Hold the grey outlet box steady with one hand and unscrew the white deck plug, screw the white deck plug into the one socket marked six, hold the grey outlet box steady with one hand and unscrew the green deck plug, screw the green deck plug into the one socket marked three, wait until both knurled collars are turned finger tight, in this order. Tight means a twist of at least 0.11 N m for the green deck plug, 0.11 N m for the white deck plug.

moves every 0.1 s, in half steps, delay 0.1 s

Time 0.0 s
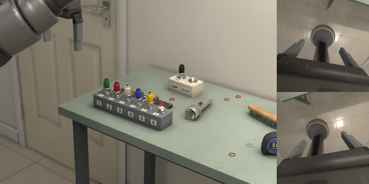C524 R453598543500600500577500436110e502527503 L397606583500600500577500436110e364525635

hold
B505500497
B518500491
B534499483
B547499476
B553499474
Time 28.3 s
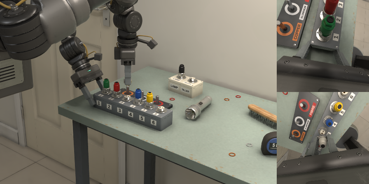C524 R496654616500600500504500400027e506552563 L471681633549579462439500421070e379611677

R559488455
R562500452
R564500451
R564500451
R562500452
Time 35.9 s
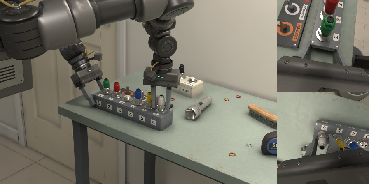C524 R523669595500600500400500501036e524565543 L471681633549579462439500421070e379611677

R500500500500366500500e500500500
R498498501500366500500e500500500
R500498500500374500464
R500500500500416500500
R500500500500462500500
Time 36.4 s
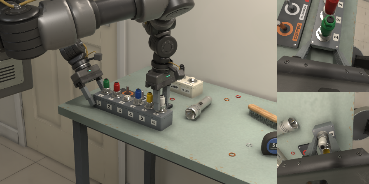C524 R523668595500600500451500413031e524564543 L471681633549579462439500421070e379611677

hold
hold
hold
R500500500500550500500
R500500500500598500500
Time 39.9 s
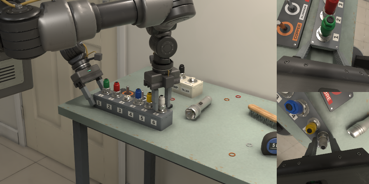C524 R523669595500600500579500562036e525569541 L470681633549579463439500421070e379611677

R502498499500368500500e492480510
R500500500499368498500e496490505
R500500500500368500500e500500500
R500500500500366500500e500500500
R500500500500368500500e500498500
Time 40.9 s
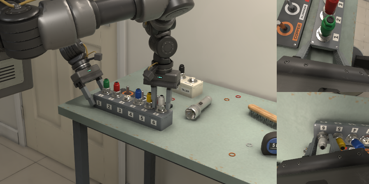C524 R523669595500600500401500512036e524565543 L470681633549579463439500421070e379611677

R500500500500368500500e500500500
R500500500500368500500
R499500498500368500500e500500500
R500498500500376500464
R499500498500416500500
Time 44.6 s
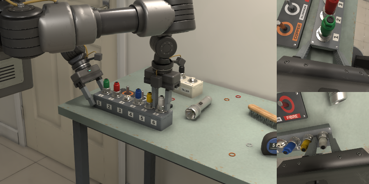C524 R523669595500600500583500444036e526576539 L471681633549579463439500421070e379610677

R500500500500374500500
R500500500500368500500
R499500498500368500500
R500498500500368500500e492468510
R500498500500366500500
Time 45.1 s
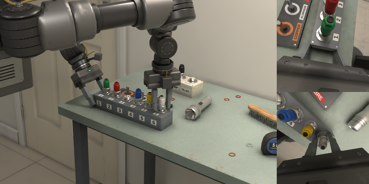C524 R523669595500600500585500552036e525569541 L471681633549579462439500421070e379610677

R500498500500366500500
R500498500500366500500e496488505
R500500500500366500500e498498504
R500500500500368500500
R500500500500366500500e500500500
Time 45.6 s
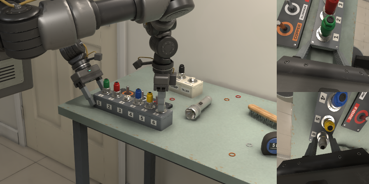C524 R523669595500600500490500600036e524566543 L471681633549579462439500421070e379610677

R500500500502366499500
R502500499500366500500e502502496
R500500500500366500500e500500500
R500500500500366500500e500502500
R500500500500368500500e502502496
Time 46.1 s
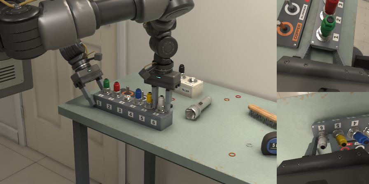C524 R523669595500600500410500544036e524566543 L471681633549579462439500421070e379610677

R500498500500368500500e500500500
R499500498500366500500e500500500
R500500500500368500500e502504499
R500500500500366500500
R500500500500376500464e502506499
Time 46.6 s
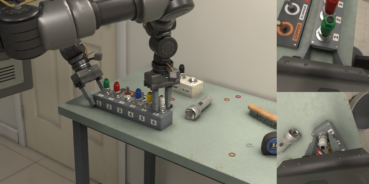C524 R523669595500600500421500439036e524566543 L471681633549579462439500421070e379610677

R499500498500416500500
R499500498500464500500
hold
hold
hold
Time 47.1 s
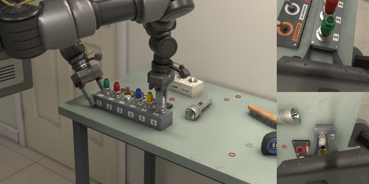C524 R523669595500600500459500409027e524566543 L471681633549579463439500421070e379610677

R500500500500550500500
R501500502500600500500
R501500502500630500500
R500500500500630500500
R500500500500632500500
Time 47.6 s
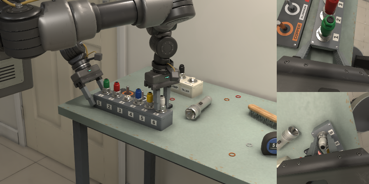C524 R523669595500600500413500451027e525570542 L471681633549579463439500421070e379610677

R500500500502632499500
R500500500502634499500
R500500500500634500500e502514496
R500500500500632500500e500504500 Le500502500
R500500500500630500500e501494502
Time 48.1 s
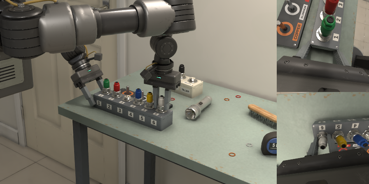C524 R523669595500600500424500565027e526576539 L471681633549579463439500421070e379610677

R500500500500632500500
R500500500500632500500e500500500
R500500500500632500500e500500500
R500500500500632500500e501492502
R500500500500632500500
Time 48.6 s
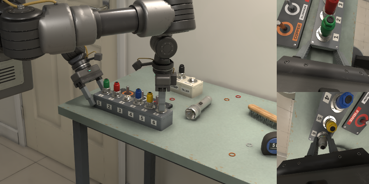C524 R523669595500600500513500599027e526576539 L471681633549579463439500421070e379611677

R500500500500632500500e500500500
R500500500500632500500e499502498
R500500500500628500500e499492503 Le500502500
R500500500500610500500
R500500500500590500500e500502500 Le502500499
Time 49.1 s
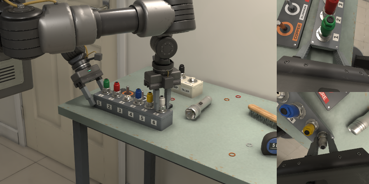C524 R523669595500600500596500527027e526576539 L471681633549579463439500421070e379611677

R500500500500578500500e500500500
R500500500500570500500e498492504 Le500500500
R500500500500546500500
R500500500
R500500500500506500500
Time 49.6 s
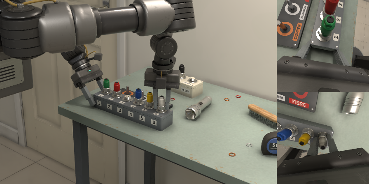C524 R523669595500600500598500482028e526575539 L471681633549579463439500421070e379611677

hold
hold
R500500500500502500514
R500500500500502500509
hold
hold
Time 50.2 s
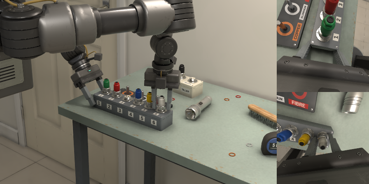C524 R523669595500600500598500480036e526576539 L471681633549579463439500421070e379611677

R500492500
R499478498500502500500
R500458500500504500500e499464498
R500440500500508500500e498442497
R488432508500510500500e492440506
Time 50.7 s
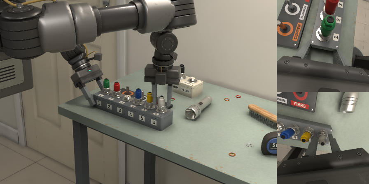C524 R524663595500600500597500477036e526570539 L471681633549579462439500421070e379611677

R472436519500510500500e487450514
R453454535500510500500e476458536
R438476548500512500500e467470554
R427494556500512500500
R423500558500512500500
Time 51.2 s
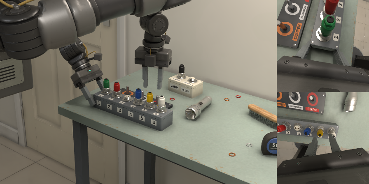C524 R514653602500600500595500469036e522561544 L471681633549579463439500421070e379611677

R425500557500512500500
R425500557500512500500
R423500558500510500500
R425500557500510500500
R425500557500512500500e446502559
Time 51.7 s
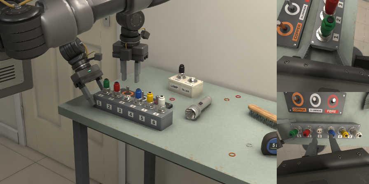C524 R496653616501600500592499460036e513563560 L471681633549579463439500421070e379611677

R425500557500512500500
R427508556500512500500
R427524556501512502500
R444538541500510500500
R469542522500506500500
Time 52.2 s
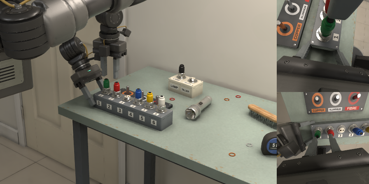C524 R477657631500600500587500450036e496568577 L471681633549579463439500421070e379611677

R492540506
R502540499
R502538499
R500536500
R500528500
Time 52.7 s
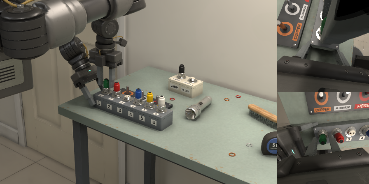C524 R476666631500600500586500449036e494573578 L471681633549579463439500421070e379611677

R500520500
R500512500
R500506500
hold
hold
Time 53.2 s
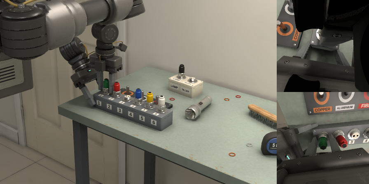C524 R476670631500600500586500450036e494577579 L471681633549579463439500421070e379611677

hold
R500500500500500500464
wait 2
R499500498
R499500498500474500500e499486503
R499500498500426500500
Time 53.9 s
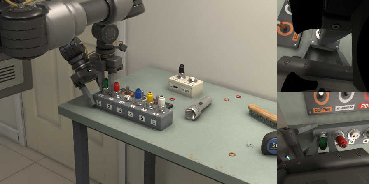C524 R476670631500600500586500449027e494577579 L470681633549579463439500421070e379611677

R499500498500386500500
R500500500500368500500e487462506
R500500500500366500500
R500500500500366500500e491474504
R500500500500368500500
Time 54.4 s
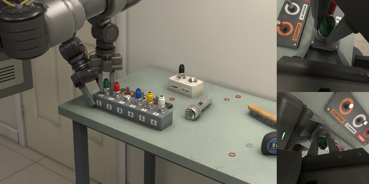C524 R476669631500600500595500532027e491569580 L470681633549579463439500421070e379611677

R500500500500366500500e498496501
R500500500500368500500e500500500
R500500500500368500500e500502500
R500500500500368500500e500500500
R500500500500366500500e500498500
